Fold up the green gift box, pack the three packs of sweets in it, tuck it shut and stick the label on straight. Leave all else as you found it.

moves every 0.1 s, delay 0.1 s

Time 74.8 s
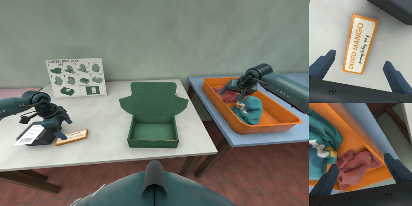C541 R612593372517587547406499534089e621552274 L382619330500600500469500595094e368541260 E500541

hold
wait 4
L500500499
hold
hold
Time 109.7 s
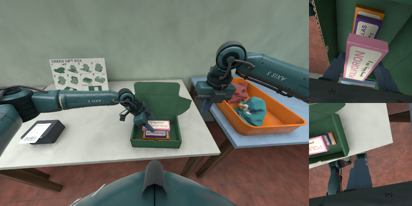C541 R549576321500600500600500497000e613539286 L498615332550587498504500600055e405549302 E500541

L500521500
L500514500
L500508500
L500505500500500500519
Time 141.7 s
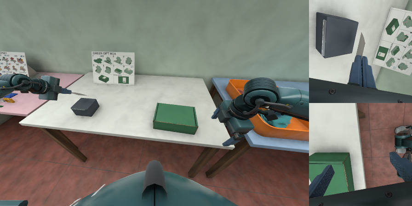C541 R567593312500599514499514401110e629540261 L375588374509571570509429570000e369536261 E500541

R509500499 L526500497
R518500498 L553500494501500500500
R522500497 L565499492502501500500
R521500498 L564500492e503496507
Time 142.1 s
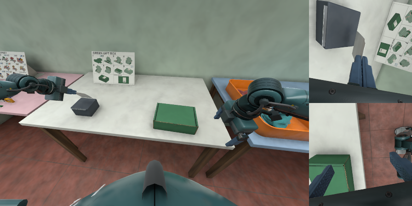C541 R572593311500599514499514401110e631540255 L390587372509570571509429569000e369536261 E500541

R520500498 L563501492501501499500e506494514
R521500498 L563501492e508494518
R521500497 L562501492501500500500
R520500497 L563502493502500500500
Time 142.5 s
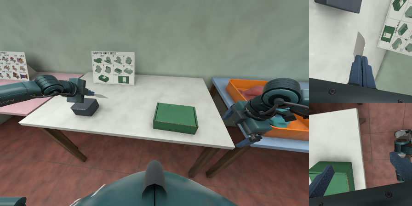C541 R581592310500599514499514401110e633540246 L418587369510569572510427568000e372533269 E500541

R520500498 L563501493502501499500
R519501498 L562501492
R512501499 L563500492501501499500e528498537
R504500500 L563500493e532497538
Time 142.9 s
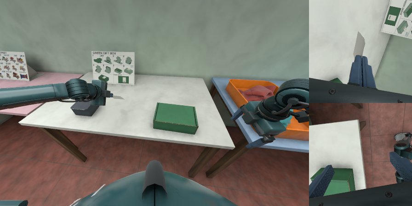C541 R589593309500599514499514401110e633539240 L445587365511567574510426566000e382533284 E500541

L562500493501500500500e537498538
L563500492501501500500
L563500492502501500500
L562500493
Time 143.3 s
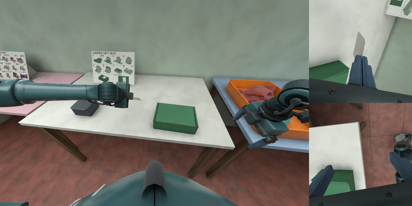C541 R589592309500599514499514401110e633539240 L473587362512565575511424564000e400534299 E500541

R500500500 L562500493e554501528
L563499493501501499500e555501523
L562499493502501499500e557503518
L562501492502501500500
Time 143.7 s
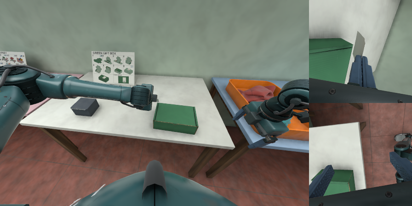C541 R589593309500599514499514401110e633539240 L501587359513564576511423563000e424535310 E500541

L563501492
L561502493501501500500
L552507494
L540512495501501499500
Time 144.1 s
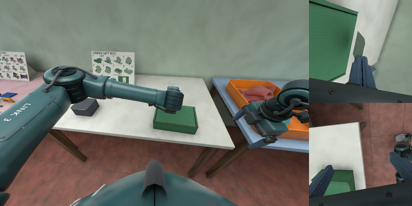C541 R589593309500599514499514401110e633539240 L527588356513562577511422561000e449538312 E500541

L521509498
hold
hold
L499500500
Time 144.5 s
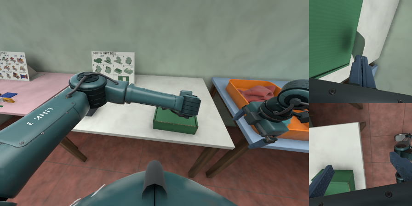C541 R589593309500599514499514401110e633539240 L535591355514562577511421561000e454540311 E500541

L500501500
L500507501
L500513502
L500513502
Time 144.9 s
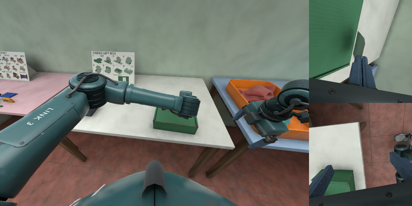C541 R590593309500599514499514401110e633539240 L535593355514562577511421561000e455542311 E500541

L500510499
L499510494
L498512489
L497515487
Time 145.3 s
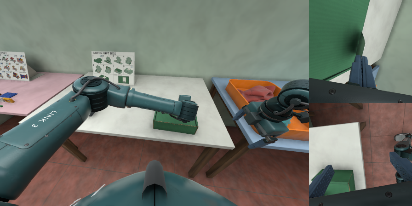C541 R590593309500599514499514401110e633539240 L535598353515562577511421561000e455545311 E500541

L497518488
L498519489
L499519491
L499518493
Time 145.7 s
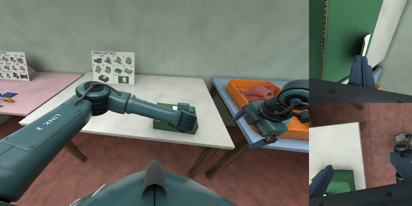C541 R590593309500599514499514401110e633539240 L534606348515562577511421561000e455549310 E500541

L499516496500500500514
L499510498
hold
hold
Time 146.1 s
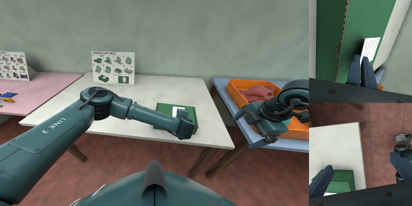C541 R590593309500599514499514401110e633539240 L534611347515561577511421560013e455552310 E500541

hold
hold
L498499490
L496496481500499501496
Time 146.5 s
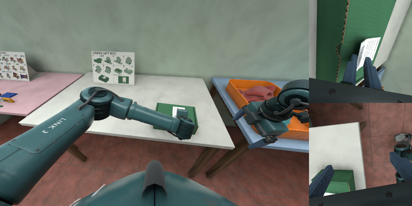C541 R589593309500599514499514401110e633539240 L534611346515562577511421561014e455552310 E500541

L497489484
L500483496499500500490
L503489515493500501500
L505501528487500502500
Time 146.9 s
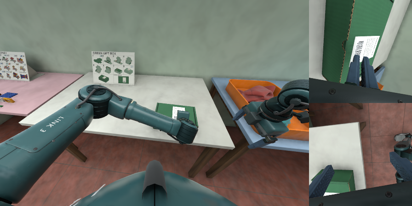C541 R589593309500599514499514401110e633539240 L533606342514563576512423562000e454549310 E500541

L504514521490500502500
L502522507
L501521500499501500500
L500513500
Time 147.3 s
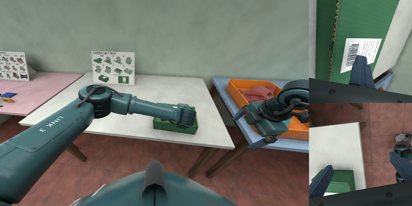C541 R589593309500599514499514401110e633539240 L534613349512572568513431571000e456552310 E500541

L500501500
L500493503
L503493519
L506498533
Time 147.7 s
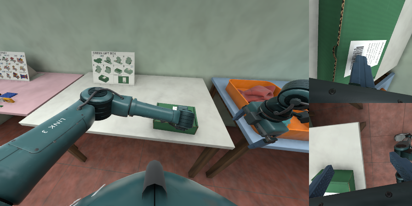C541 R589593309500599514499514401110e633539240 L535613351513572568514431571000e456551310 E500541

L505505524
L502509508
L501502500
L501494502
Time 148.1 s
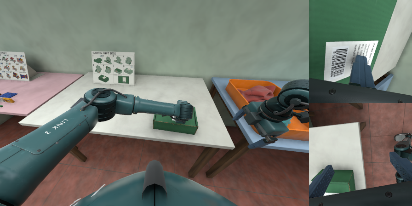C541 R590593309500599514499514401110e633539240 L536614359512572568513431571000e459552309 E500541

L503493517
L505498530
L505506522
L502510508
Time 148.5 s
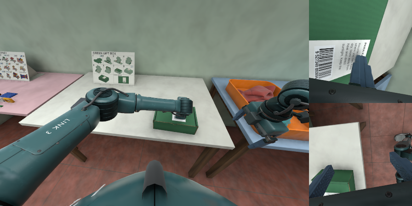C541 R590593309500599514499514401110e633539240 L537613367512572568513431571000e462553308 E500541

L500502501
L497493498500500500537
L486480489
L474468480500500500540
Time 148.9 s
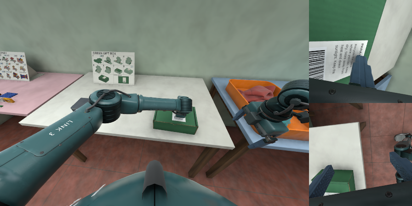C541 R589593309500599514499514401110e633539240 L537612367512572568514431571004e458550309 E500541

L468465475500500500540
L468466474500500500540
L469467475500500500540
L470468477500499500540e469477500
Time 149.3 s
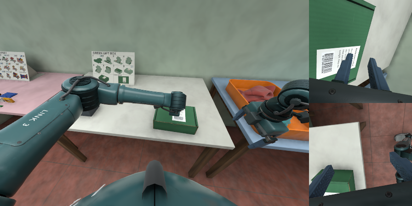C541 R589593309500599514499514401110e633539240 L523597356513572568513430570040e441540312 E500541

Re500500500 L481480485500499500540e481483499
L493493494500500501540
L499501499499500501540
L500499501500500500539
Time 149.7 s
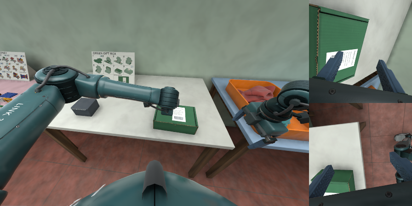C541 R589593309500599514499514401110e633539240 L517590351513572569513430570076e436536312 E500541

L500500500500500500500
L500500500
hold
hold
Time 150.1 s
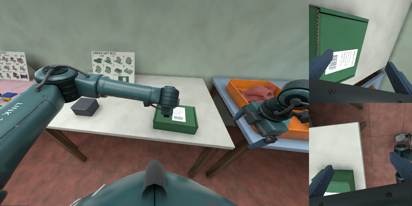C541 R590593309500599514499514401110e633539240 L517590351513572568513430571110e436536312 E500541

hold
hold
hold
hold
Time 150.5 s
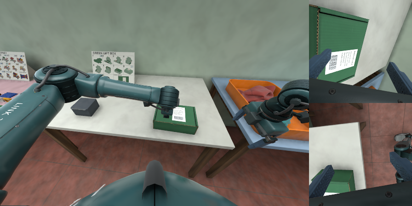C541 R589593309500599514499514401110e633539240 L517590351513572568513430571110e436536312 E500541

hold
hold
hold
hold
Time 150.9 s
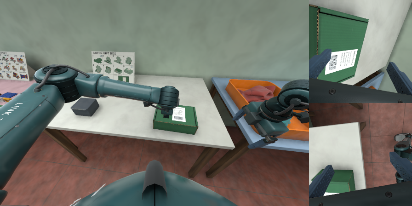C541 R589593309500599514499514401110e633539240 L517590351513572568513430571110e436536312 E500541

done
